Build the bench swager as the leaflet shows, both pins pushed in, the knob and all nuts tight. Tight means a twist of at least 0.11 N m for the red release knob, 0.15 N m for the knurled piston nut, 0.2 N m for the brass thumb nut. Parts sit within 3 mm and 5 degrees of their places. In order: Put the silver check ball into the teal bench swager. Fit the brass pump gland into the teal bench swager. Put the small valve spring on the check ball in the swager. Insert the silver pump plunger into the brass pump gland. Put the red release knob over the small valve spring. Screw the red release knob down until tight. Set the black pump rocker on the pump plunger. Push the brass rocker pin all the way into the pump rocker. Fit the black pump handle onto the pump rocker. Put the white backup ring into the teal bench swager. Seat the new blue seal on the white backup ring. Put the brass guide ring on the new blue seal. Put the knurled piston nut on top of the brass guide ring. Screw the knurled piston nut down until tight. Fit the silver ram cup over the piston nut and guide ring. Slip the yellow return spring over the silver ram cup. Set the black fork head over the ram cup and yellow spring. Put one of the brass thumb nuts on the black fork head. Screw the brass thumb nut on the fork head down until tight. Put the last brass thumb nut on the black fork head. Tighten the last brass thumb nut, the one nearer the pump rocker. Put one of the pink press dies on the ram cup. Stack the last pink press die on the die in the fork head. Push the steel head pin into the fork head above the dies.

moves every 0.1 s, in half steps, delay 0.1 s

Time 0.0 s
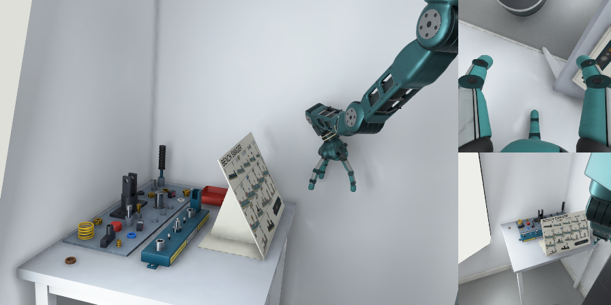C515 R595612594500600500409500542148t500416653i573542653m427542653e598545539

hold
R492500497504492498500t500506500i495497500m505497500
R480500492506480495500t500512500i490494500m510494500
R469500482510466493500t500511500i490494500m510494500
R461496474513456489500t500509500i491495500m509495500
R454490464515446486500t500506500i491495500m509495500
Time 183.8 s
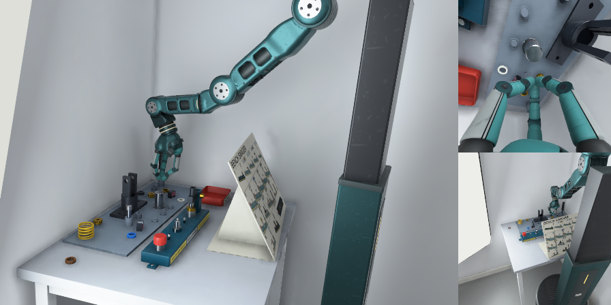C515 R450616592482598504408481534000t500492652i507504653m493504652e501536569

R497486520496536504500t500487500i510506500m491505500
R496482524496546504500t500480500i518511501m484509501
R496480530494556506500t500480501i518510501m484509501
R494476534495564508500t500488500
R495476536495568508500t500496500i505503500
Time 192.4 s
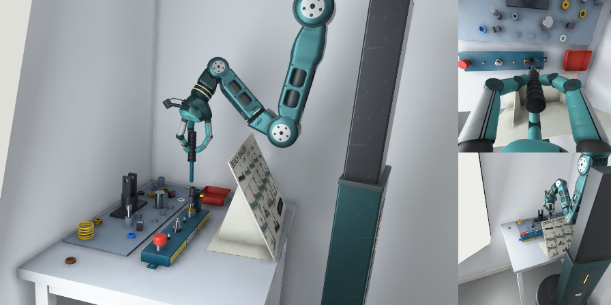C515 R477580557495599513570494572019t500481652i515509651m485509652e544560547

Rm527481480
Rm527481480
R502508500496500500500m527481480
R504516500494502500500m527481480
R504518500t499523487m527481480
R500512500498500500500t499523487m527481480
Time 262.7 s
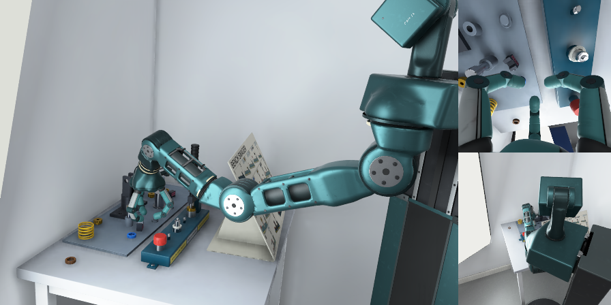C515 R448627524502600499556498417036t500474636i523513637m477513637e514591483

R459534496500470503500
R480534499500486503500
R492520499
R499506498501498502500
hold
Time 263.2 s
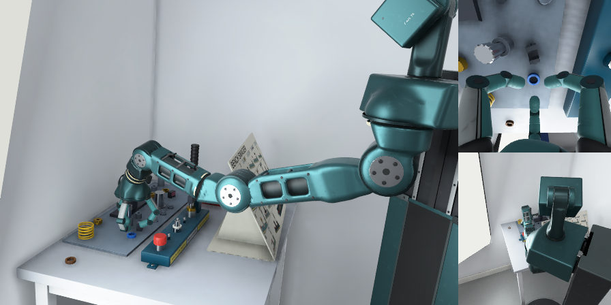C515 R440634523500600499570499429036t500474636i523513637m477513637e511586483

R500500500
hold
hold
R500512500
R497522500
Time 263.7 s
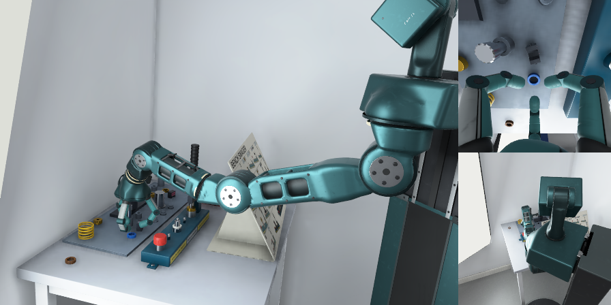C515 R440634523500600500571500429036t500474636i523513637m477513637e511586483

R497530500
R497528500
R500526500
R500520500
R500510500
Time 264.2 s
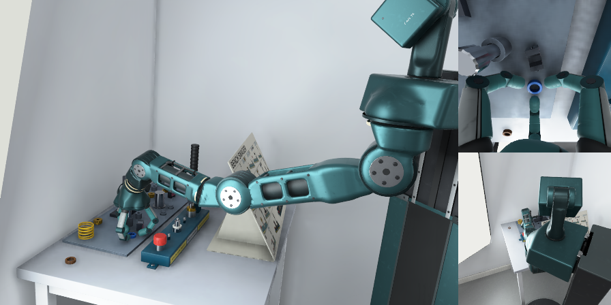C515 R440641523500600500571500429036t500474636i523513637m477513637e512587483

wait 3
Rt500503500i498499500m502499500
Rt500505500i496498500m504498500
Rt500505500
Rt500504500i496498500m504498500
Rt500503500i496498500m504498500
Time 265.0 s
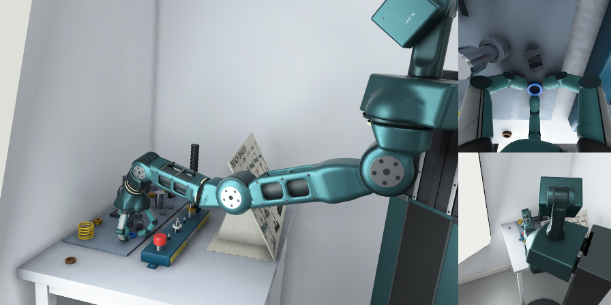C515 R440641523500600500571500429029t500478636i520512636m480512636e512587483

Rt500503500i496498500m504498500
Rt500503500i496498500m504498500
Rt500499499i499499499m501499499
Rt500501498i496498497m504498497
Rt500503497i494497495m506497495
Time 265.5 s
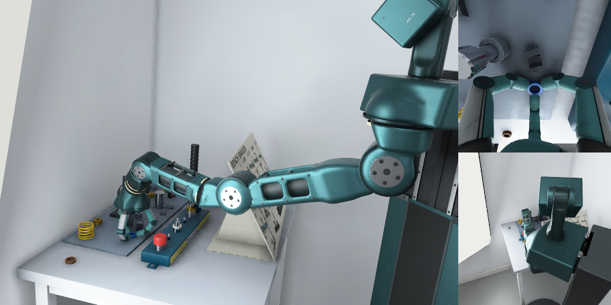C515 R440641523500600500571500429023t500481637i517510637m483510637e512587483

R500500500m506496496
R500490500i495497497
R500478500
R499468498m505497498
R500468500
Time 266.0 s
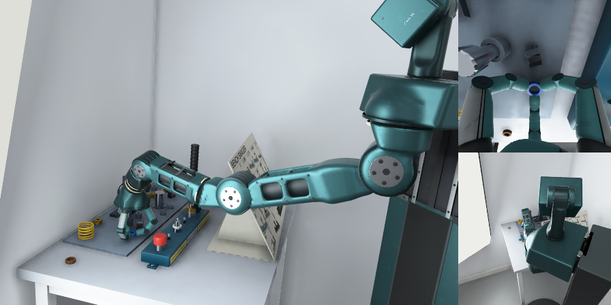C515 R440640523500600500571500429021t500481635i516509635m484509635e512587483

R500478500
R500492500
hold
hold
R506484500500506500500
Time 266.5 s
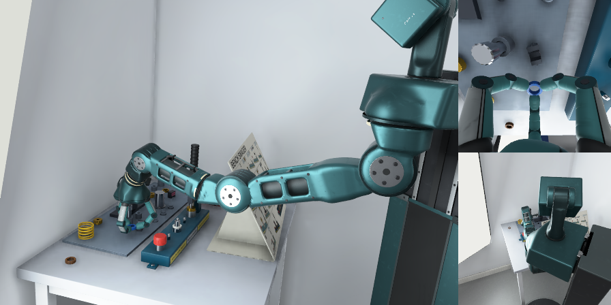C515 R440635523500600500571500429021t500481635i516509635m484509636e511586483

R515468502502512499500
R535462504502524496500
R552466505502534493500
R566466506503546495500
R576466508506554495500
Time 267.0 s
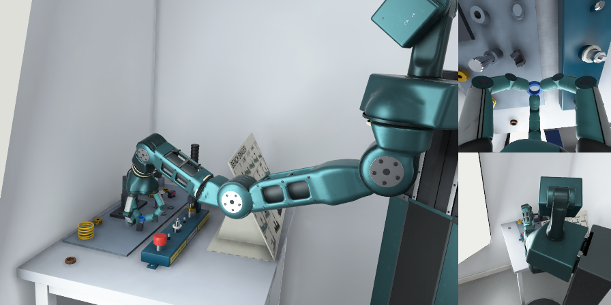C515 R448628524503600501556499417021t500481635i516509635m484509636e512589482

R582468508506556495500
R580472507506556495500i495496498m505496497
R572478506506550495500
R561488505506542495500
R541504504505528496500
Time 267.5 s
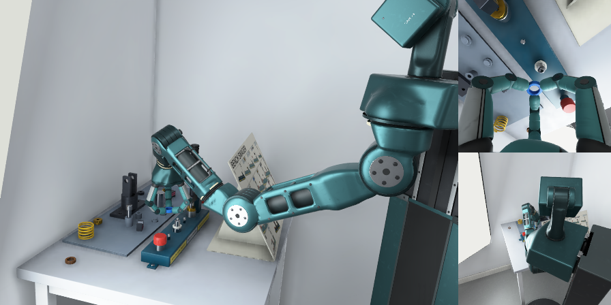C515 R467621526506600504513504401021t500481635i516509636m484509636e516597481

R524520503503516497500
R511518501
R503508500500502497500i496496497m505496497
Ri496496497m505496497
Ri496496497m505496497
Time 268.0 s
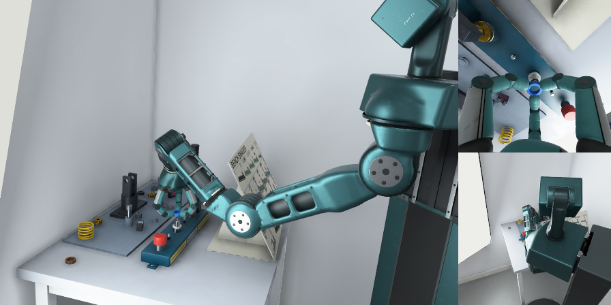C515 R471623527509599505502505400021t500481635i516509636m484509636e518600480

Ri496496497m505496497
R500506500i496496497m505496497
R500512500i496496497m505496497
R502522499i496496497m505496496
R500524500i496496497m505495496
R500518500t500503499i496496497m505495497
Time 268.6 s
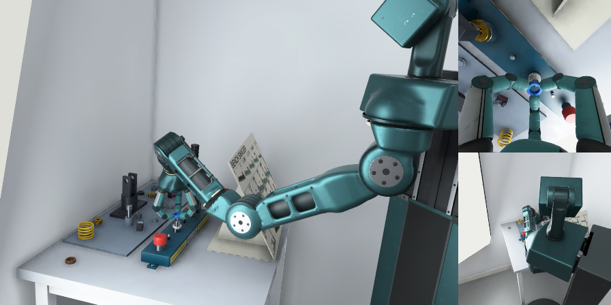C515 R471626526509599505502505400021t500481635i516509636m484509636e519601480

R501508502501500502500i496496497m505495497
R504504502i496495497m504495497
R504502502i496495497m505495497
R504502502497500503500i496495496m505495496
R504502502495500507500i496496497m505495496
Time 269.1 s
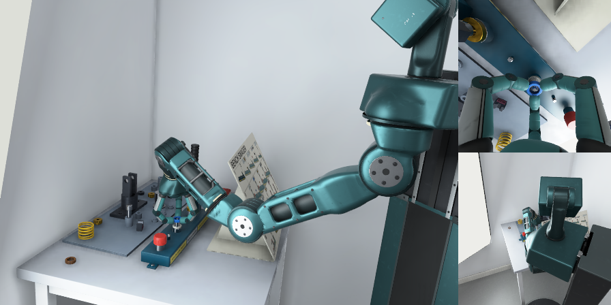C515 R472628527508599506502506400021t500481636i516509636m484509636e520603480

R503504500494500511500i496496497m505495496
R503504500494500511500i496496497m505495496
R501504502495500507500i496496498m505495497
Ri496496498m505495497
R500504500i496496498m505495497
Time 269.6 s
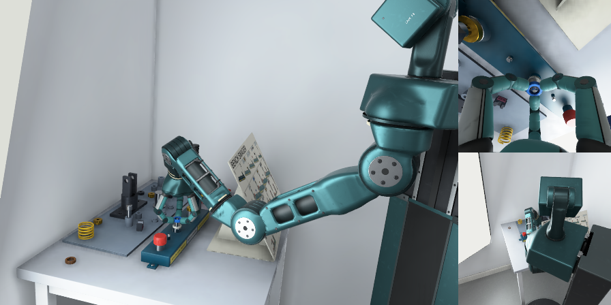C515 R472629527501600501502501400021t500481635i516509635m484509635e522604481

Ri496496497m505495496
Ri496496497m505495496
R500508500498502501500i496496497m504495497
R500510500497502503500i496496497m504495497
R500510500497500503500i496496498m504495498
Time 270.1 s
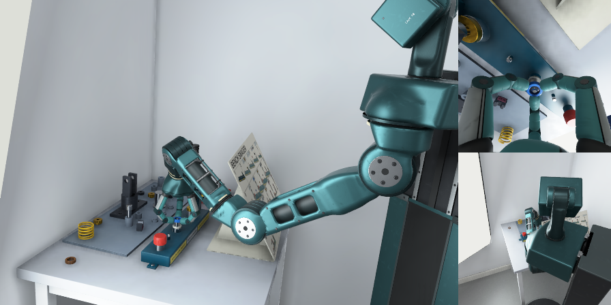C515 R472629527500600501501501400021t500481635i516509635m484509635e522604481

Ri497496498m504495498
Ri497496498m504495498
Ri497496498m504495498
R498500501500500500500t500503498i496496498m504495498 B500500500
Ri496495498m504495498
Ri496495498m504495498
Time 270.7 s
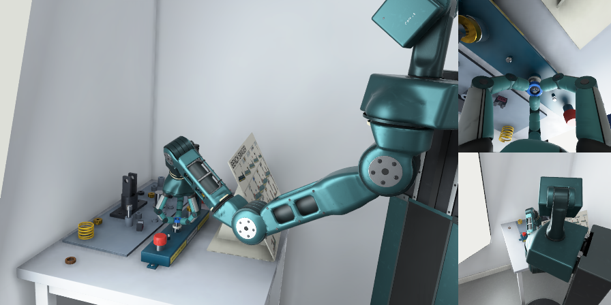C515 R472629527499600500501500400021t500481635i516509635m484509635e522605482

Ri496495497m504495497
R500500500i496495497m504495497
Ri496495497m504495497
Ri496495497m504495497
Ri496495498m504495498
Ri496495498m503495498
Rt500502499i498498499m502498499
Rt500499500i500500499m500500499
Ri501501500m499500500
Rt500498500i501501500m499501500
Rt500498500i502501500m499501500
hold
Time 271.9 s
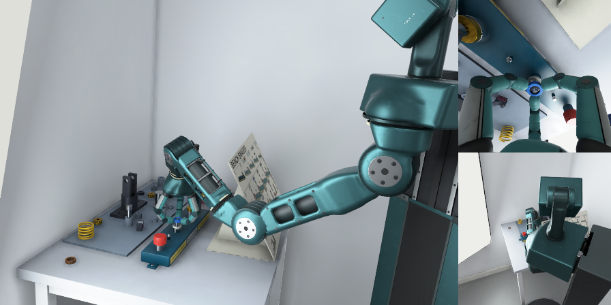C515 R472629527499600500501500400025t500479635i518510635m482510635e522605482

hold
R502496499
R502492499m499500500
R500486500
R500488500500500497500
R500494500t500499501i501500501m499501501
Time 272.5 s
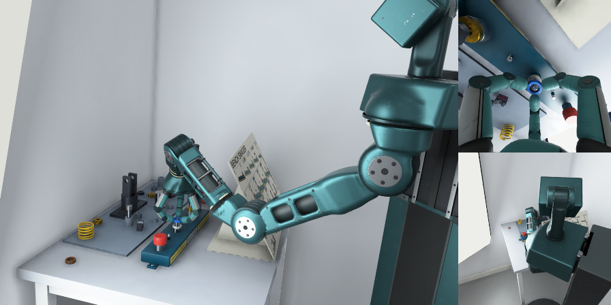C515 R472627527499600500501500400027t500478635i519511635m481511635e522604482

R499498498500500500500
hold
R500500500t500500501
Rt500505500i496498500m504498500
Rt500505500
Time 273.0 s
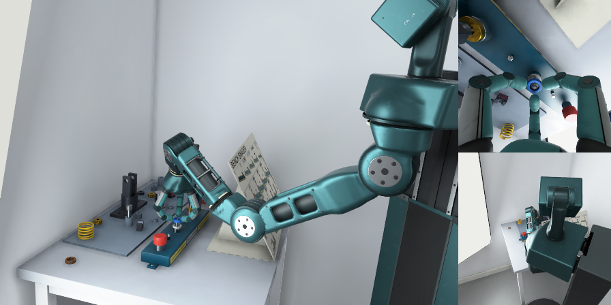C515 R472627527500600500501500400029t500477636i520511636m481511636e522603482

Rt500505500i496498500
Rt500499500i499500500m501500500
Rt500503497i494497496m506497496
Rt500507495i490494493m510494493
Rt500510494i486492490m513492490
hold
R500502500
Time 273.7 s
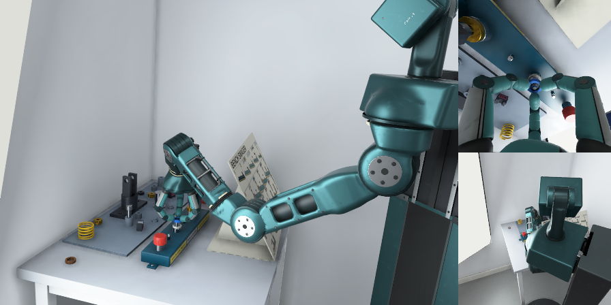C515 R472627527500600500501500400020t500482636i516509636m484509636e522604482

R500508500
R500514500m513492491
R500520500t500511493m514492490
R500526500
R500528500
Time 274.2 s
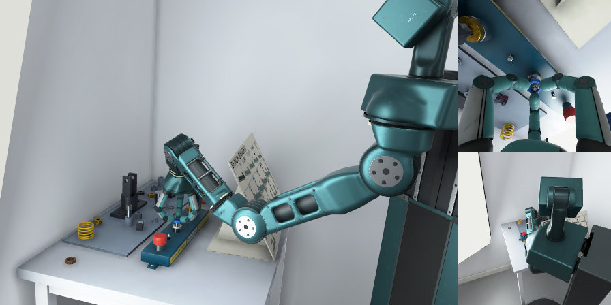C515 R472628527499600501501501400020t500482636i516509636m484509635e522604482

R500530500
R502530499
R502526499
hold
R500518500i485492490m515492490
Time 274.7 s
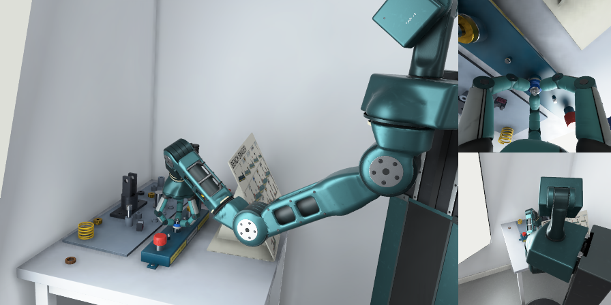C515 R472630527499600501501501400020t500482635i516509636m484509635e523605481

hold
Rt500510494
R500512500t500505497i493496496m507496496
R500504500t500499500i499500500m501500500
R500502500i501500500m499500500
R500500500t500498500i502501500m498501500
R502492499t500497500i502501500m497502500
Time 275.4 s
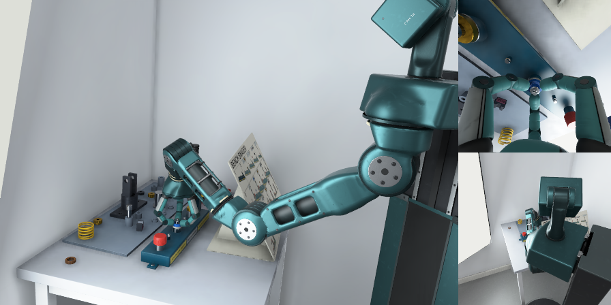C515 R472630527500600500501500400021t500481635i516509635m484509635e523605481

R502478499t500496500i504502500m496502500
R500464500t500496501m497502501
R498458501i503502501
R500468500
R500484500m499501500
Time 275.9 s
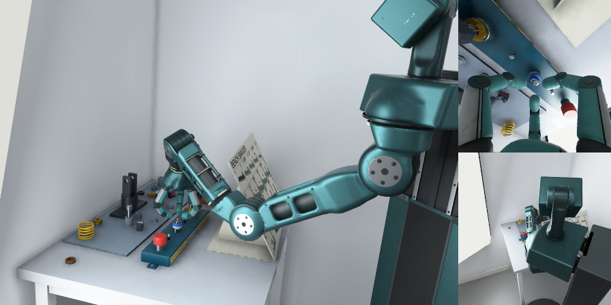C515 R472623527499600500501500400030t500476636i520512636m480512636e521602482

hold
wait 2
R500498500
R500490500e500490500
R500480500e500480500
R500468500e500468500
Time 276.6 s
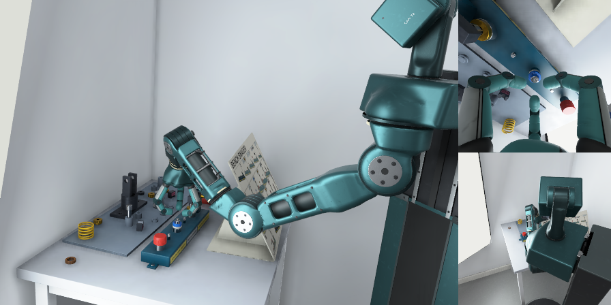C515 R472622527500600500501500400032t500476636i521512636m479512636e520601483

R502460499e500462500
R502452499e498454501
R500446500e497450503
R500450500e498452501
R500452500e498454501
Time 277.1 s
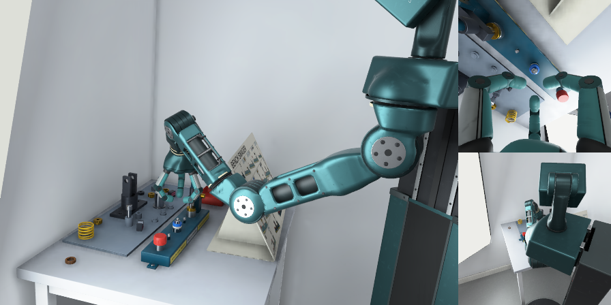C515 R472611527500600500501500400032t500476636i521512636m479512636e520590483

R500460500e500458500
R500458500e500458500
R500458500e500456500
R500454500e500454500
R500454500e500454500
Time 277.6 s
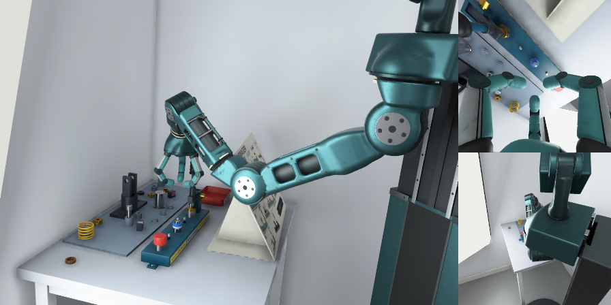C515 R472599527500600500501500400032t500476636i521512636m479512636e520579483

R500456500e500456500
R500456500e500456500
R500458500e500458500
R500460500e500458500
R502460499e500458500
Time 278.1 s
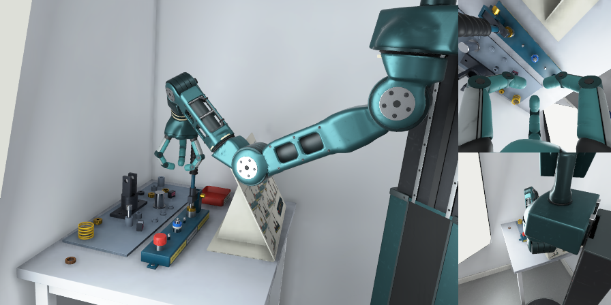C515 R472587527500600500501500400032t500476636i521512636m479512636e520567483

R502454499e500454500
R500454500e500454500
R500454500e498454501
R500456500e500456500
R500454500e500454500
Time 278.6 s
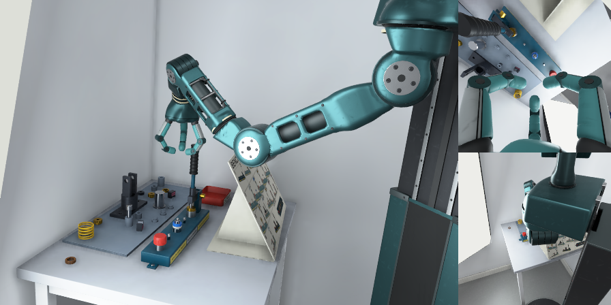C515 R472576527500600500501500400032t500476636i521512636m479512636e520556483

R500454500e500454500
R500456500e500456500
R500462500e502460499
R500470500e504464499
R502482499e503476497
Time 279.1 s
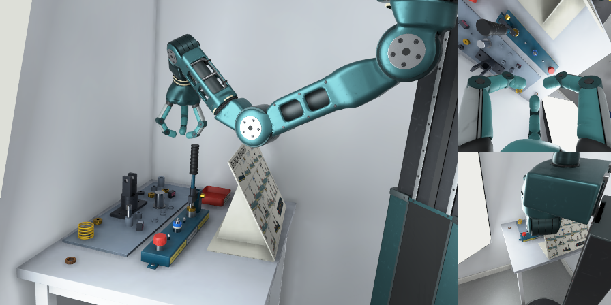C515 R472565527500600500501500400032t500476636i521512636m479512636e520544483

R502492499
hold
hold
hold
R494492481500496503500
